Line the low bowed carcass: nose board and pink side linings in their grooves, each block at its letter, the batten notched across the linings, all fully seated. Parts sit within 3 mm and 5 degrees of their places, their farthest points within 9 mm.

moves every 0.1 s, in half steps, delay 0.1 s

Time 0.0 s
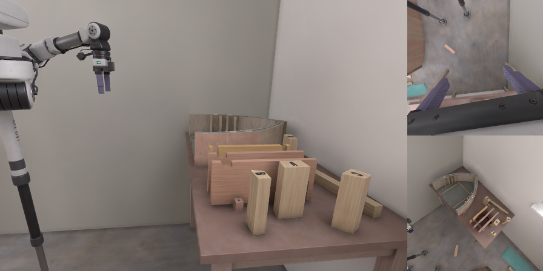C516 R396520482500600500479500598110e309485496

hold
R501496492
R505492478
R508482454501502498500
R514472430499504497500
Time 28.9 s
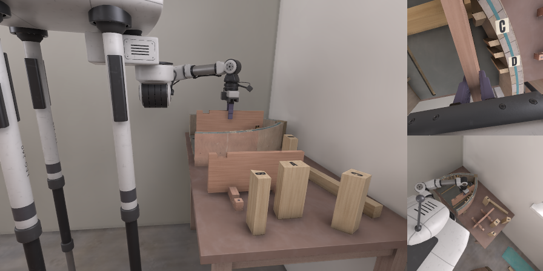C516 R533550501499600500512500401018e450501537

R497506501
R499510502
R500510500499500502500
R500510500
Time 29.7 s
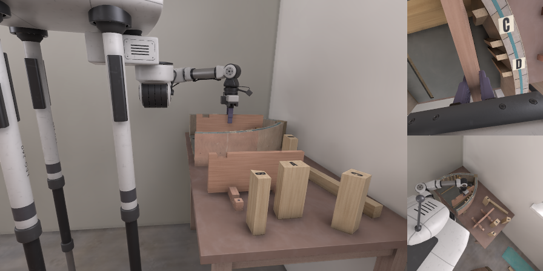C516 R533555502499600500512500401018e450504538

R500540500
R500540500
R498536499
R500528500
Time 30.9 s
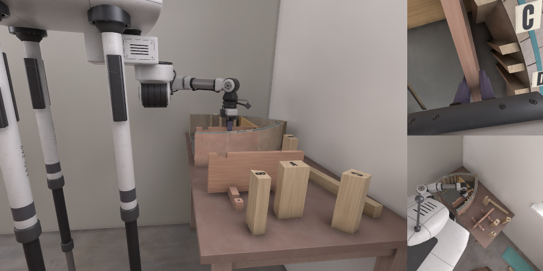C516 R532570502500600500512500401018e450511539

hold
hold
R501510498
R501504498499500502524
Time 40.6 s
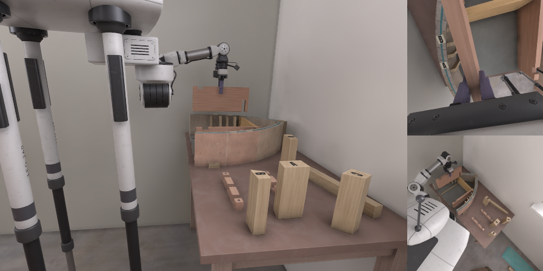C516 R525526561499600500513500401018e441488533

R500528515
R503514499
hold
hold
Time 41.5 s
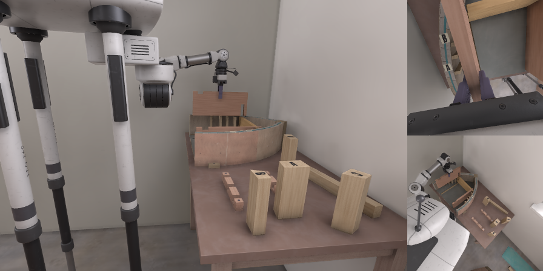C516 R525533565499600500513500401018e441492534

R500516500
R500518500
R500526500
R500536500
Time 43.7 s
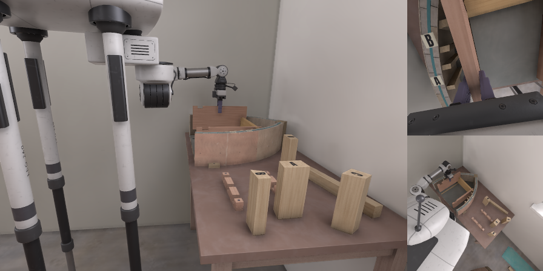C516 R525554565499600500512500401018e439502536

R500534500
R501540498
R501542498
R500538500
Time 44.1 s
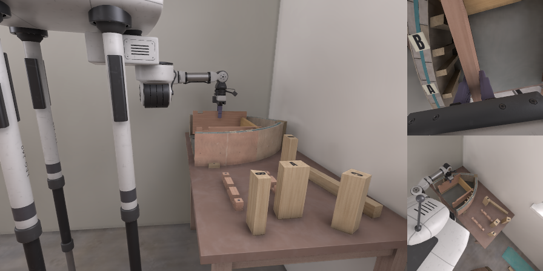C516 R525562565498600500512500401018e439505537

R498528499
R498518499
R500514500
R500516500
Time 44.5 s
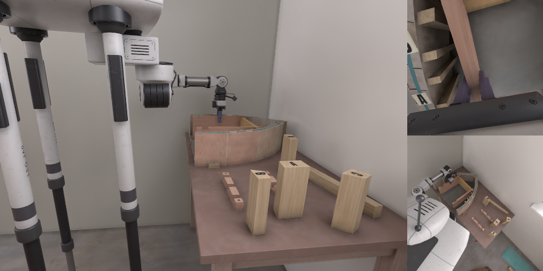C516 R525568565499600500512500401018e439509537

R500518500500500500500
R498520499
R500522500
R501526498
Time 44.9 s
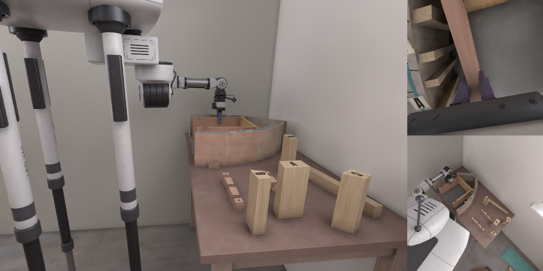C516 R525570565500600501512501401018e438510537

hold
hold
R498514499
R498504499499500502524
R498502499
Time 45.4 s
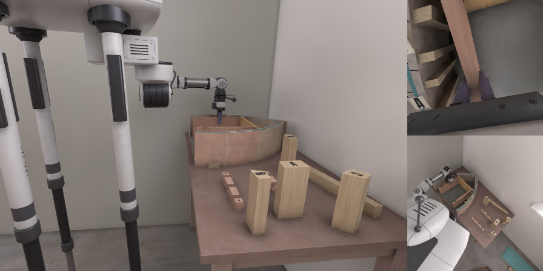C516 R525570565500600501512501401018e438510537

R501500498
hold
hold
hold
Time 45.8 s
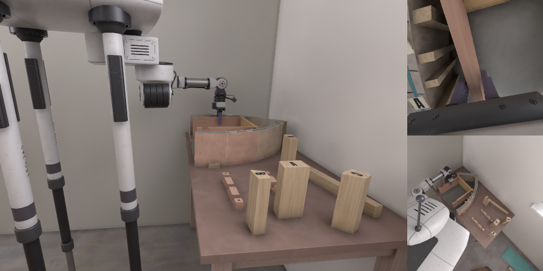C516 R525570565500600501512501401033e438510537

R498498499
R499484502
R499464502
R500432500
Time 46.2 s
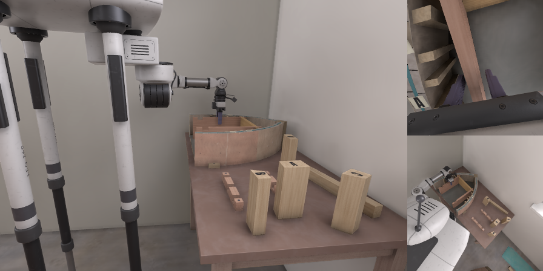C516 R525569565499600500512501401042e438509537

R499408497500500500529
R501400492
R505408478
R512430444
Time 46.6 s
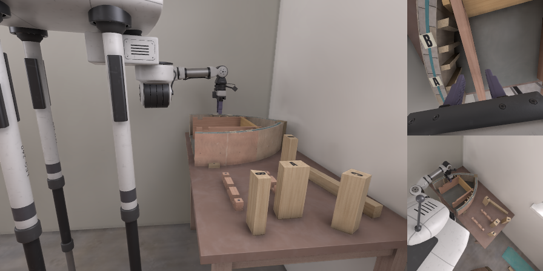C516 R525551564499600501512501401042e439500536

R517454412
R521476396
R521490392
R522498388e513494501
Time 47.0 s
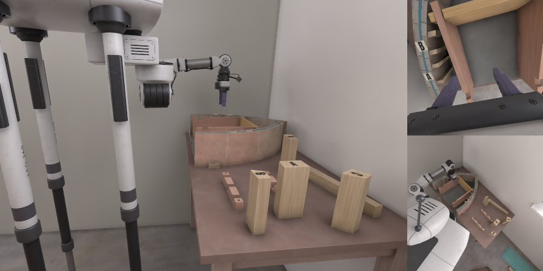C516 R528540548499600501512501401071e439493534

R522502388
R524502389
R523500391
R522500388
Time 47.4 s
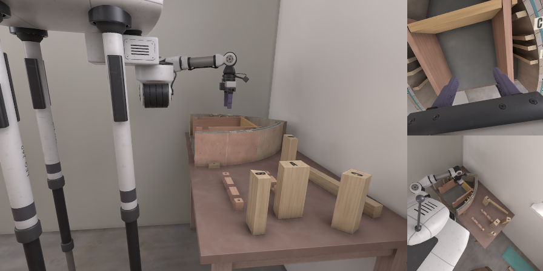C516 R533540524499600501512501401071e444491534

R521500390
R523500391498498499500
R523500391
R523500391e572486493
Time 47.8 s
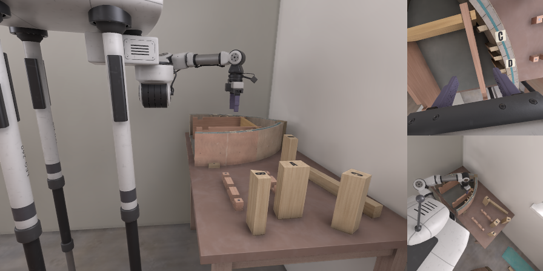C516 R538540500500600500513501401071e454486534

R523500391e586510496
R521500390e593510490
R523500391e592498482
R524498389e602508477
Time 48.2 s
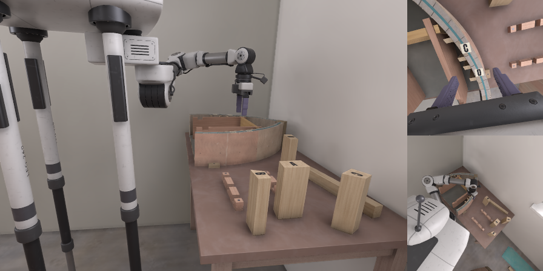C516 R543540477500600500513500401071e471486532

R524500389e605510470
R523500391e600496457
R523500391e596486446
R523498391e602508442
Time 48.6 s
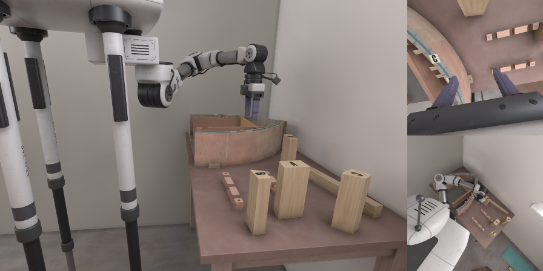C516 R548540453500600500513500401071e493486525

R523500391e599514437
R523502391e589498426
R524500389501498498500e579486418
R522498388e574490414
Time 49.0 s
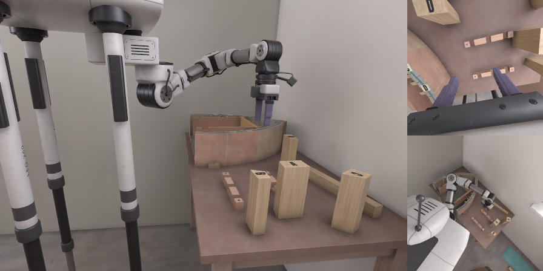C516 R554540430500600500513500401071e514486511

R523500391e579522413
R523500391e574528409
R523504391
R523508393
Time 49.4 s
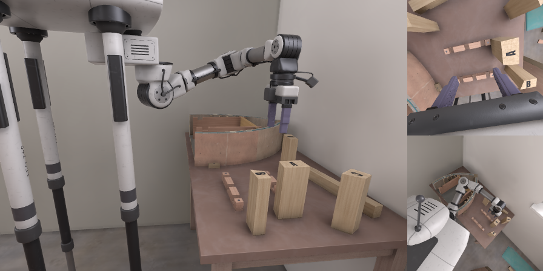C516 R558540406500600500514500401071e530488492

R521514401
R516520431
R508522464
R503514488
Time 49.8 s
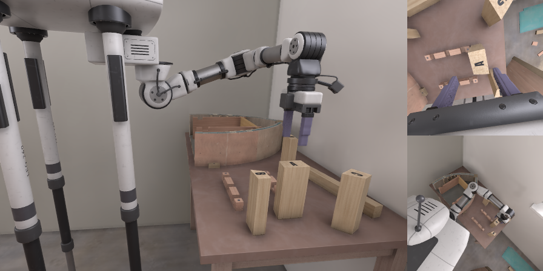C516 R563543386501600501514501401071e539488473

R502506496
hold
hold
hold
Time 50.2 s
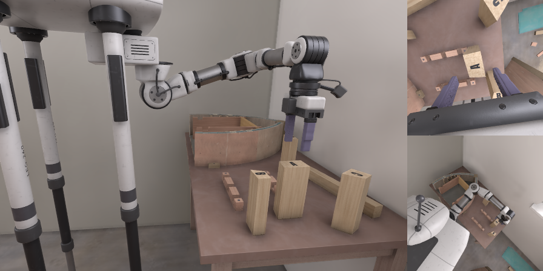C516 R563544384501600500514500401071e539489472

hold
R500514500
R500530500
R502554501
R502572501
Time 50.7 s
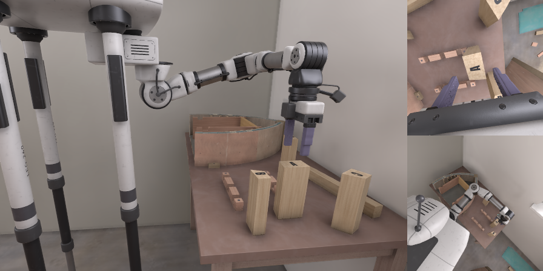C516 R563549384501600500514500401071e540491472

R500568500
R500552500
R500534500
R500520500
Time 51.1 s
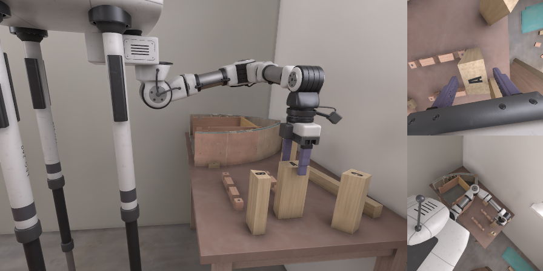C516 R563562384501600500514500401071e541497472

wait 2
R500500500500500500460
R500500500500500500460
R500500500500500500460
hold
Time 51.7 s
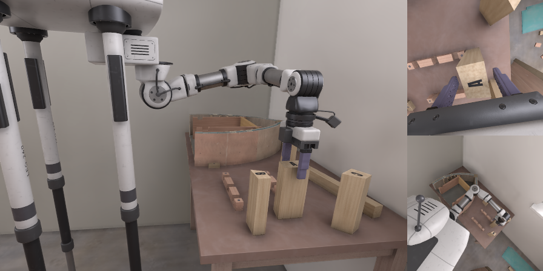C516 R563563384501600500514500401071e542498472

R500500500500500500460
R500500500500500500460
R500500500500500500490
R500500500500500500490
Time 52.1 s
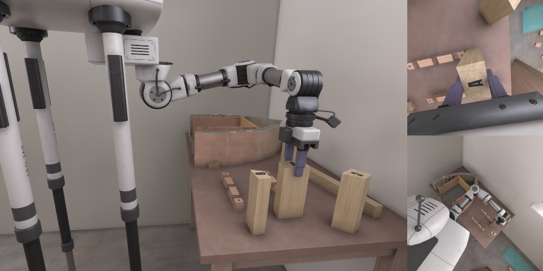C516 R563563384501600500514500401044e542498472

R500500500500500500490
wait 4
R500490500
R500476500
R500452500
R500428500
R500406500e489464500
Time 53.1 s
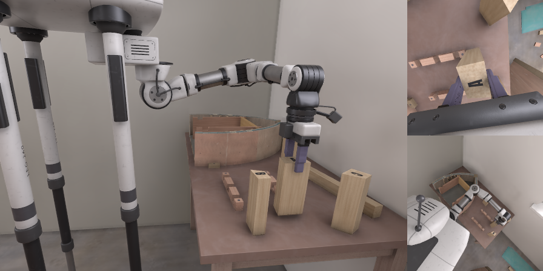C516 R563559384501600500514500401044e541495472

R502394501
R502388501
R500388500
R499396502
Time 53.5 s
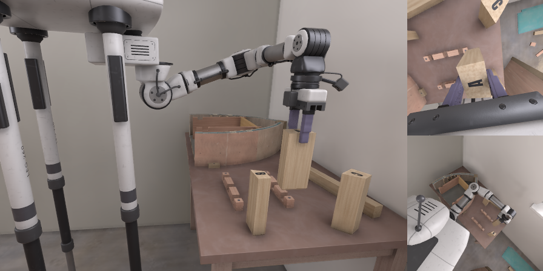C516 R563537384501600500514500401044e538486472

R498406510
R494428536500504500500
R485450567500508500500
R481472594500514500500
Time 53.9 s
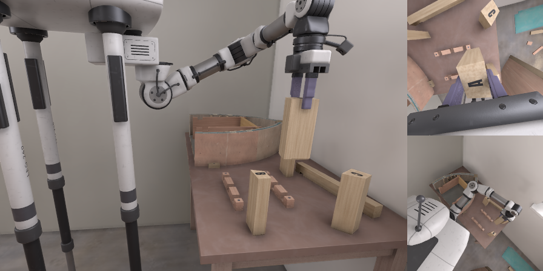C516 R563518387501600500513500401044e534478472

R478486606500520500500e466514592
R477496609500524500500e465526596
R477498609500526500500
R477500609502528501500
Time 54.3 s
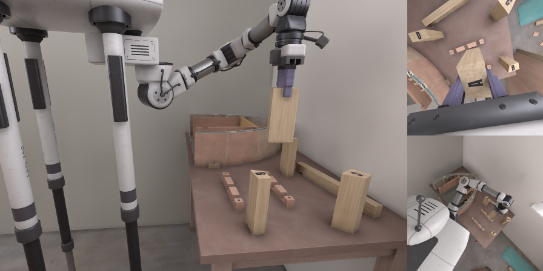C516 R558514409501600500500500400044e527480491

R477500609502530501500
R477500609500530500500e429514583
R477500609500530500500e420508579
R475498609500530500500e412500572
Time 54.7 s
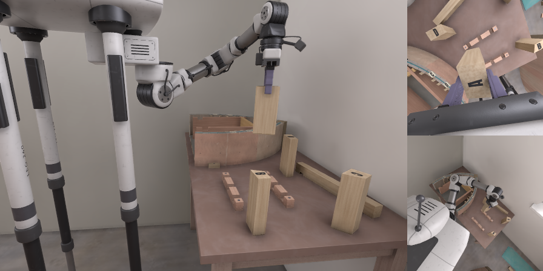C516 R553514432501600500479500402044e515485510

R476500607502528501500e404494564
R477500607502528501500e399492556
R477498607500528500500e399494547
R477498607500530500500e405506543
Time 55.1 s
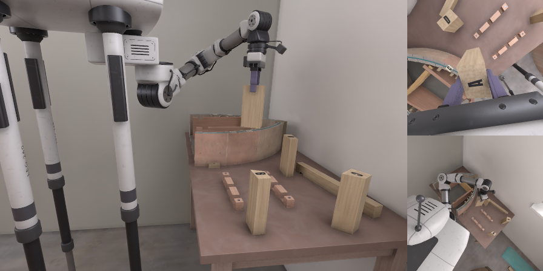C516 R548514455501600500458500409044e495484524

R476500607500530500500e408504534
R477500607501528503500e405496526
R477498609502528501500e409494517
R477498607500530500500e411494511
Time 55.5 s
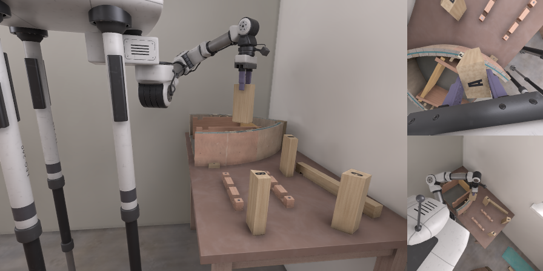C516 R543514478501600499440500420044e474485531

R477498607500530500500e423502509
R477498607500530500500e429498503
R477498607500528500500e439502501
R477498607502528501500e443494496
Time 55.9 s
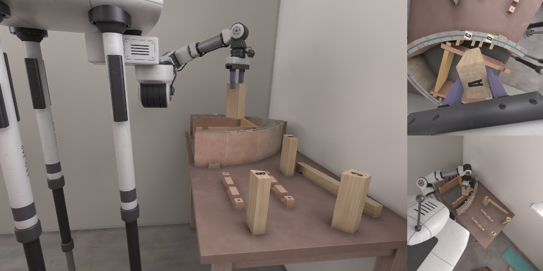C516 R538514502501600499424500435044e457485533

R477500607502530501500e455502499
R477498607500530500500e460500497
R477498607500530500500e467498495
R477498607500530500500e479504498
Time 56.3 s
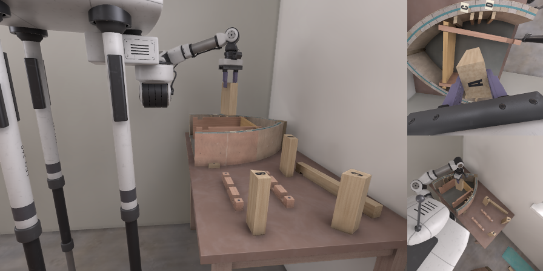C516 R533514525500600499412500452044e447485533

R477498607500530500500e484500498
R479500608500528500500e489492495
R479500608503528499500e498496499
R479502608503526499500
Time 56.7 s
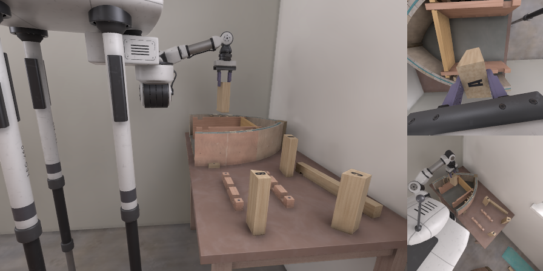C516 R528514548500600499404500472044e443485532

R481508605500520500500
R484520593500514500500
R487532575502508501500
R493534543502504501500
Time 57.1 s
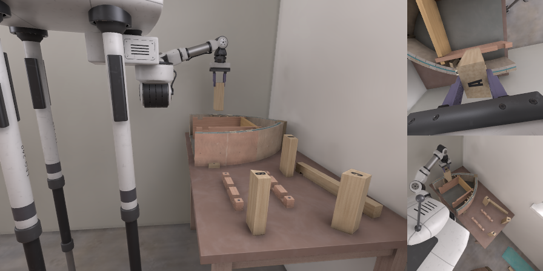C516 R523517570500600499401500486044e445488533

R501528513
R503516497
hold
hold
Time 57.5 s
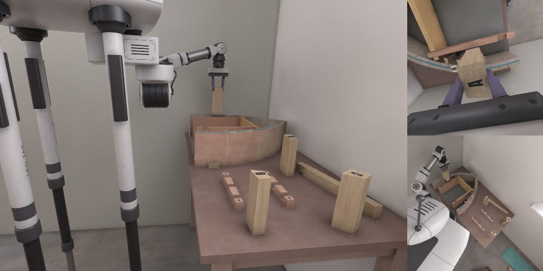C516 R522523576499600500401499488044e445491534

hold
R500502500
R500508500
R500512500
R500514500
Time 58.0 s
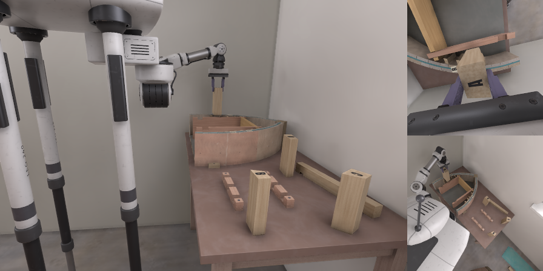C516 R522524575500600500401500488044e445491535

R500514500e494498498
R500512500e493492495
R500510500e495490496
R500510500e495490496
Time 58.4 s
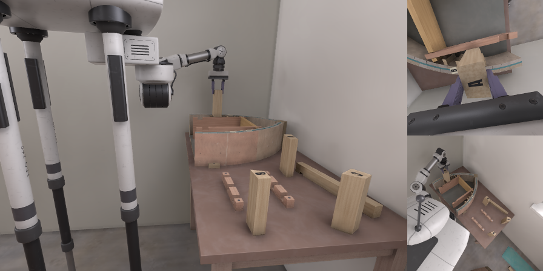C516 R522527576500600500401500488044e444491534

R498512499
R500514500
R501514498
R501514498
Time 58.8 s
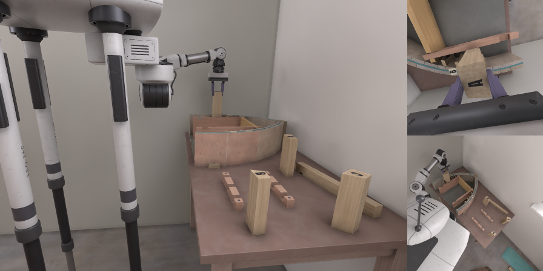C516 R522530576499600500401499488044e443491534

hold
R500502500
R500500500
hold
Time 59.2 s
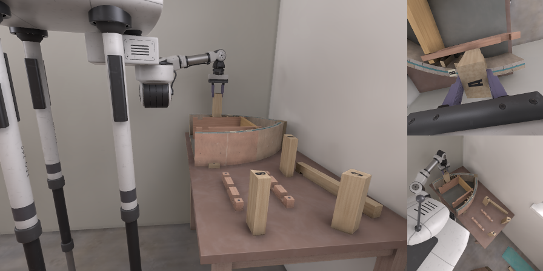C516 R522532575499600500401499488044e443492534

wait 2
R500514500
R500530500
R500546500
R500554500
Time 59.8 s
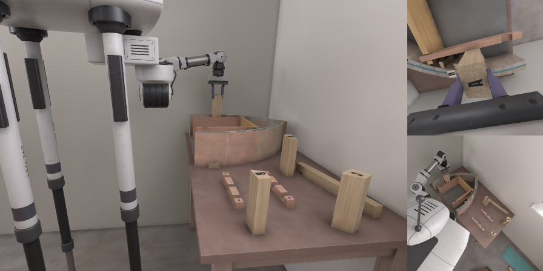C516 R522535576499600500401499488044e443493535

R501562498
R501564498499500497500
R501560498
R502554501
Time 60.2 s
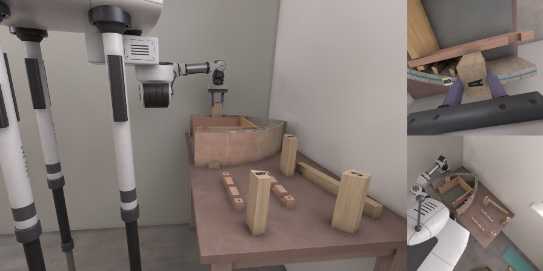C516 R522547575500600500401500488044e441499536

R503542499
R503532499
R501522498
R500516500
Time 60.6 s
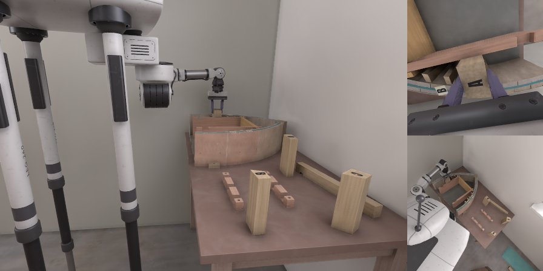C516 R522557576500600500401500488044e440504536

R500512500
R503508499
R503510499
R503512499
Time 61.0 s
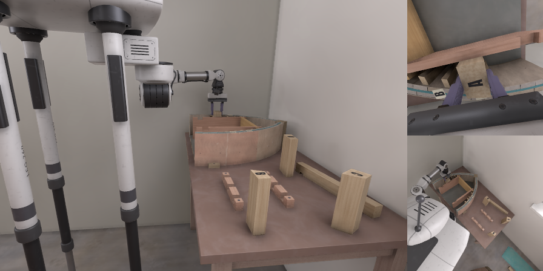C516 R522559576500600500401500488044e440505537

hold
hold
R500506500
R500502500500500500517
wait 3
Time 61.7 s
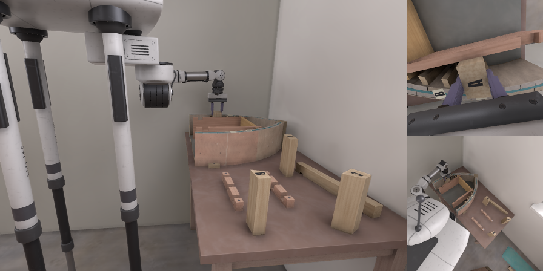C516 R522559576500600500401500488047e440505537

hold
hold
R500496500
R500484500
R500468500500500500497
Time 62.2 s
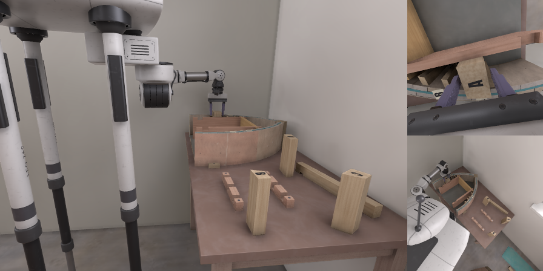C516 R522559576500600500401500488061e440505537

R503442497
R507424488
R520430461
R534448434500502500500
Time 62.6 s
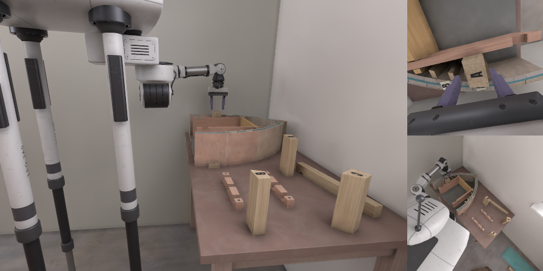C516 R523548574500600500401500488058e441499536

R546468415
R549486408499502502500
R552496405
R552500405498504499500
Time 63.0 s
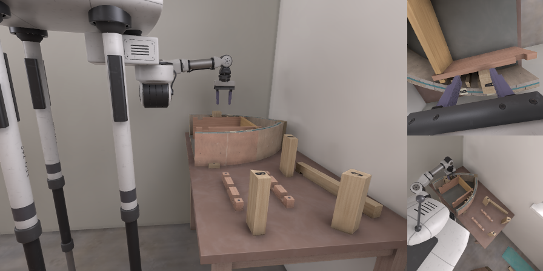C516 R531540558500600501401500489058e444494535

R550500404
R550500406
R551500407500502500500
R552500405500504500500
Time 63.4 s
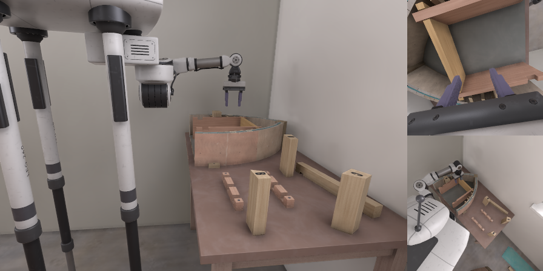C516 R542540538500600500400500491058e452492535

R550498404
R550500404500502500500
R551500407500504500500
R551500407
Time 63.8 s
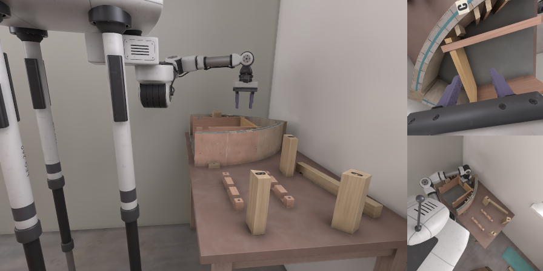C516 R554540517500600501400500493058e465490534

R551500407498502499500
R552500405498502499500
R552500405500504500500
R552500405
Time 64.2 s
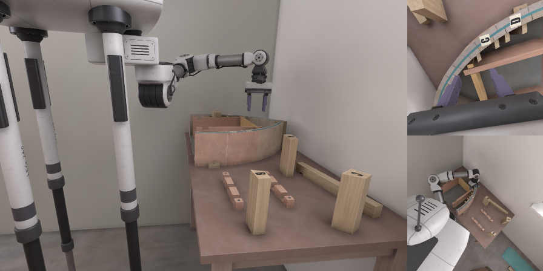C516 R565540497500600500400500495058e481488531

R550498406501502498500
R550498406499502497500
R551500407498504499500
R551504407
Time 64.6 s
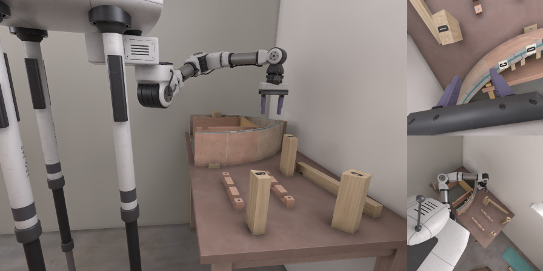C516 R576540477501600501400501497058e497486523

R551510408500502500500
R545516417
R530520443
R517522470
